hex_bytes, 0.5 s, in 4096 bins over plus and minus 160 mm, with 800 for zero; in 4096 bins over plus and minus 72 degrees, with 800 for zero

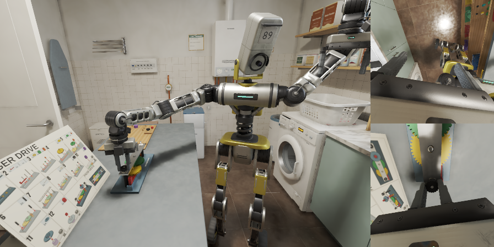R -267 398 647, 0 100 0, 99 0 16, 26. L 562 42 674, 0 100 0, -92 0 40, 110. Base. Camera 507, -1 32 95, 100 3 0

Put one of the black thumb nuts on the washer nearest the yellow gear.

8038018017F98099E5FF2800800800800800800000800800800
